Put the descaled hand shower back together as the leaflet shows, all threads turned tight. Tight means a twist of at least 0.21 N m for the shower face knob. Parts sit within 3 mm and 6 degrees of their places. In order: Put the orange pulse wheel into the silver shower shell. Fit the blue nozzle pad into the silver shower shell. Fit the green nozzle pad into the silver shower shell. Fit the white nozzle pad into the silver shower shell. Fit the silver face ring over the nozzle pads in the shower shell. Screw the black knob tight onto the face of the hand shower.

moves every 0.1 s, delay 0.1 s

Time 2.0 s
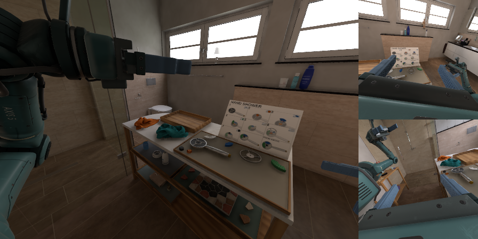C523 R579552294415507553553507584110e605607224 L497497317586506550549512414110e402547314

hold
B501501499
B504504497
B508508494
B512513490
B516517487
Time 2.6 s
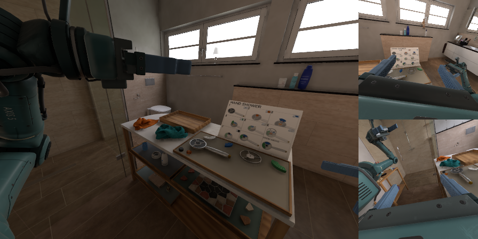C523 R578552296416507553554507584110e604607225 L496497319587506549548512413110e402547317

B520520484
B524523481
B526527478
B529530476
B531531475
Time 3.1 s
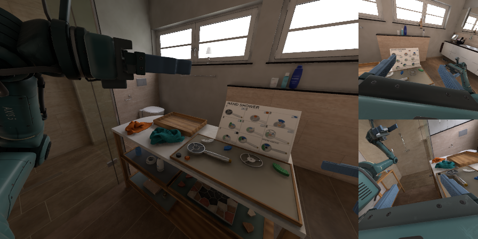C522 R578550294416507554554507584110e605605223 L496494318587506548548512413110e402544313

B534533474
B535535472
B536536471
B537537470
B538537470
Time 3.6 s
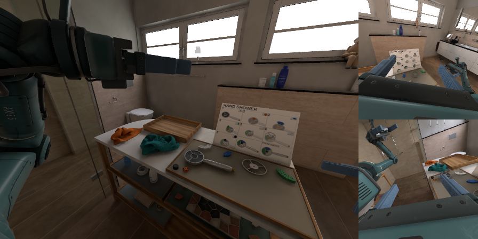C522 R577553293417507555556507583110e601609222 L495498318588506547546512412110e401548318

B537536470
B536536471
B535535472
B534533473
B532531475
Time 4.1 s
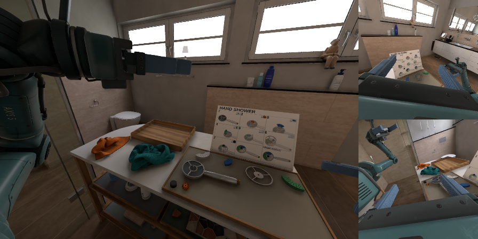C522 R576551295416507554554507584110e603607224 L494496319587506549548512413110e400546314

B529529477
B526527479
B522523481
B519520484
B516516487
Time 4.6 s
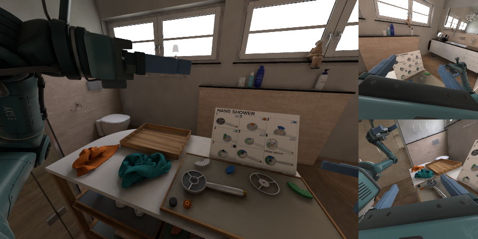C523 R579552294415507553553507584110e606607224 L497497317587506550549512413110e403547314

B512512490
B508508493
B504504497
hold
hold
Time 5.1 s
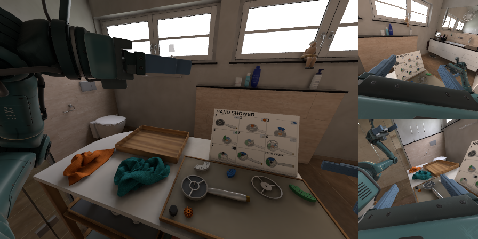C523 R579552293415507552553507585110e607607223 L497497315586506550549512414110e403547312

hold
hold
R498504506499500500460 L502507502498500502460
R496509514497501499460 L506516504496500504460
R493517526490503497460 L511531507493500507460
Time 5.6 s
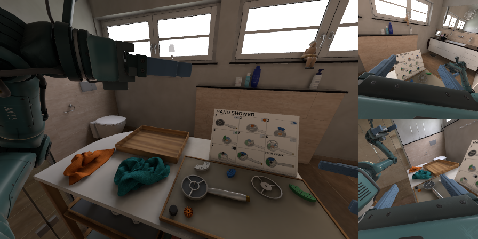C523 R579554296415508553553509584101e607607224 L498500316586510550549511413101e403548312

R490524535482505495460 L515544509490500510460
R489527538475509493460 L516552510489500513460
R491527538471513491460e520475519 L516557509488501514460
R493526536470516491465 L515560507488500514500
R494525534470519491500 L514560506489500513500
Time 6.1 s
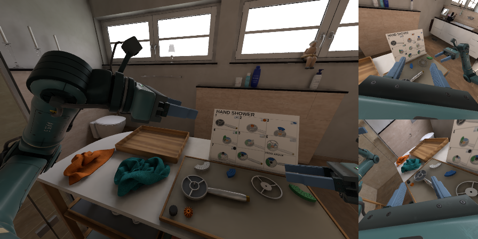C523 R573568316428544554569535563056e615596233 L507529321580539544547503412056e407554314

R496523532472523490500 L512560504490499513500
R496521530474525489500 L511560503490499514500
R497520529476527489500 L509560502491499514500
R498520529479529489500e486483543 L507560501491499514500
R498519529482531489500 L504560499491499514500
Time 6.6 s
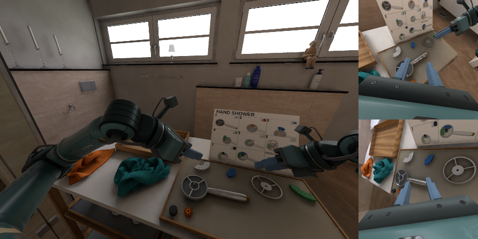C523 R571580332466580549593537505039e614584254 L513562323566566536548499412043e413563316

R497518528485532488500e481479540 L503561498492499515500
R497518528489533487500e483473536 L500561496492500515500
R498519528492534486500e483467534 L498559493492501515500
R498520529495534486500e479464534 L495555491492501515500
R497522530498532486500e472468533 L494549490493501514500
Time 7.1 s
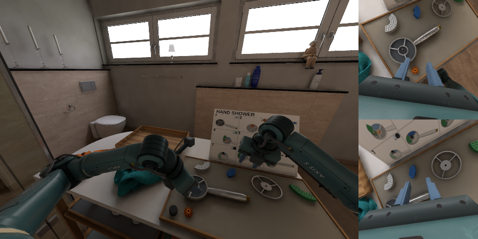C523 R569590348515592537582509443039e604568274 L513594320545586524548499412043e418572316

R495526532500524489500e468479528 L494535492495501510500
R494529531501515492500 L495521495497501507500
R495526521501508496500 L497510498
R496520509
R498511503
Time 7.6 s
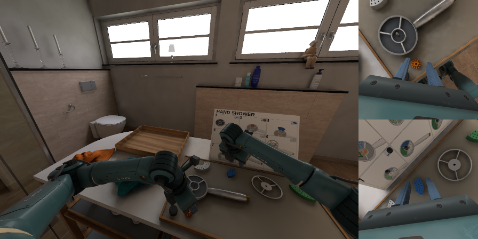C523 R567603360537588530564499423039e590564283 L511605318535592519547500412043e420576316

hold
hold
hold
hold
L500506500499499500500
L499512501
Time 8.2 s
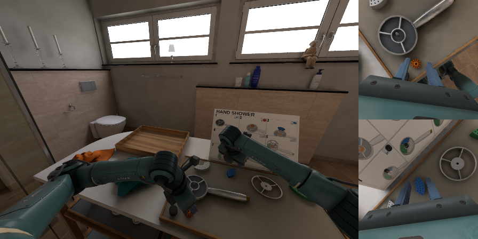C523 R566604361536588530564500423039e590565283 L511606318535592519548500412043e420576315

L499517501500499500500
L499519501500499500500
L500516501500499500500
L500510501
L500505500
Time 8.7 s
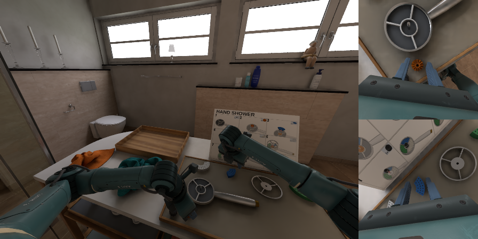C523 R566604361536588530564500423039e590565283 L511614318534592519549500413043e418579313

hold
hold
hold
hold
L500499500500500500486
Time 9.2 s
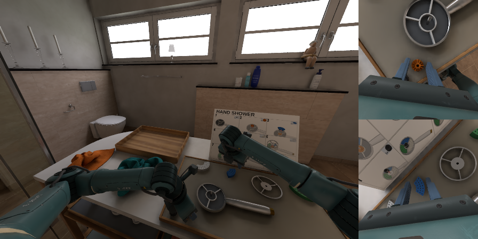C523 R566604361536588530564500423039e590565283 L510615318534592519549500413043e418580313

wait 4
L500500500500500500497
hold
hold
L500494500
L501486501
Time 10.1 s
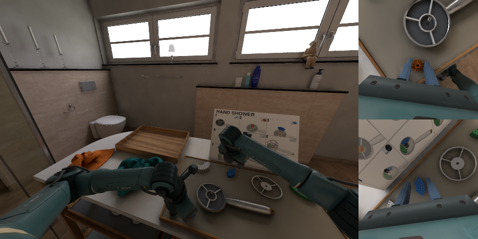C523 R566604361536588530564500423039e590565283 L510615318534592519549500413031e418580313

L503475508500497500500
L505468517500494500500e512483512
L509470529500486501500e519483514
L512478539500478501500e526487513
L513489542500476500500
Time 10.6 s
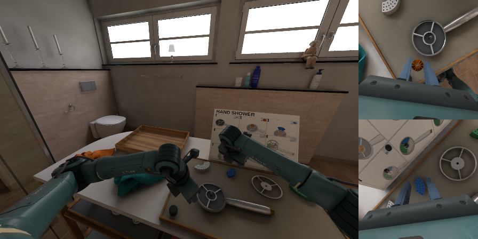C523 R566604361536588530564500423039e590565283 L513600328530592524562500421031e427572319

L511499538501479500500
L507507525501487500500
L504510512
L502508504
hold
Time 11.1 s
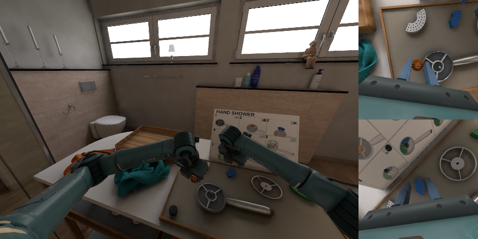C523 R566604361536588530564500423039e590565283 L517602342523592531580500440031e433573321

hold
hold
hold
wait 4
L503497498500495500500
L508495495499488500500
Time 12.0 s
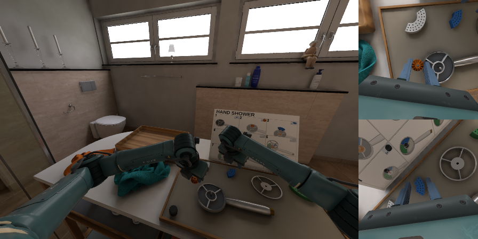C523 R566604361536588530564500423039e590565283 L518602342523592531580500440031e433573321

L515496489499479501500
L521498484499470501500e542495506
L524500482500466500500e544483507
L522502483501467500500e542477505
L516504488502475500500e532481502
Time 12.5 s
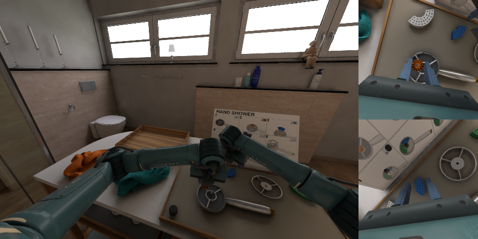C523 R566604361536588530564500423039e590565283 L528601334506593537599500484031e450569323

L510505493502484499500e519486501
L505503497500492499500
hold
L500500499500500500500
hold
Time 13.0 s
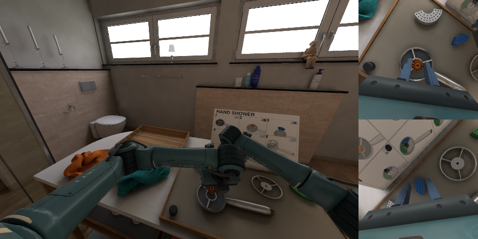C523 R566604361536588530564500423039e590565283 L532602331498592539600500506031e460563324

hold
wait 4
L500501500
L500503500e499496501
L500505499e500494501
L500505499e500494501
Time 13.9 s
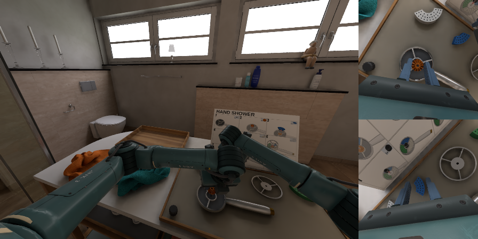C523 R566604361536588530564500423039e590565283 L532603331498592539600500505031e460562324

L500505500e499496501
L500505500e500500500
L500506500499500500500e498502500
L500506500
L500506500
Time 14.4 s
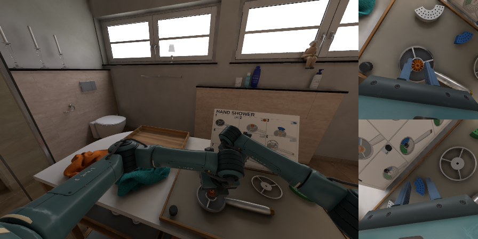C523 R566604361536588530564500423039e590565283 L532606331498592539600500505031e459562324

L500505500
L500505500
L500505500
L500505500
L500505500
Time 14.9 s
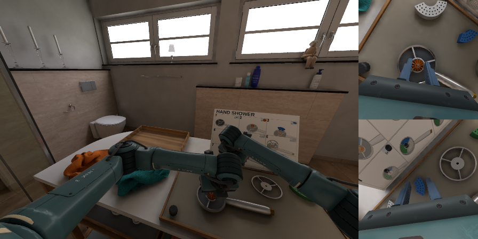C523 R566604361536588530564500423039e590565283 L532609331498592539600500505031e459563324

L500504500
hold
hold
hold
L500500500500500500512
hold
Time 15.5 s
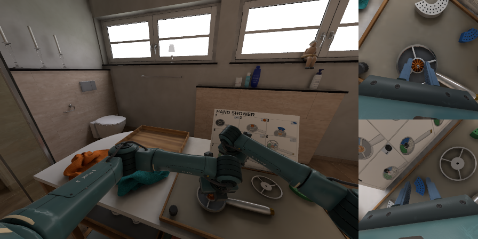C523 R566604361536588530564500423039e590565283 L532611331498592539600500505031e459564324

hold
hold
hold
hold
L500493500
L499484502
